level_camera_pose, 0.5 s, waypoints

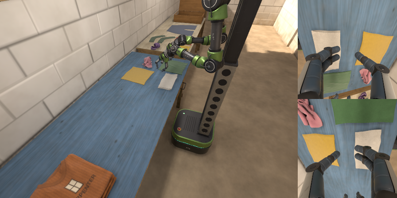R 176 719 1435, -25 96 9, 89 26 -37, 36, tips 0 -27 146, 12 26 146, -12 26 147. L 92 720 1230, -24 97 10, -89 -26 36, 37, tips 0 28 145, 12 -26 147, -12 -26 147. Base. Camera 1725, -1 67 75, 100 2 0
R544680609475596509589526463036t500500500i500500500m500500500 L523680558476597510411474536037t500500500i500500500m500500500 B500500500

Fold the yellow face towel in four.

R543680609476597509589526463036m500500499 L522681558476597510410474536037t500501500 B603497497
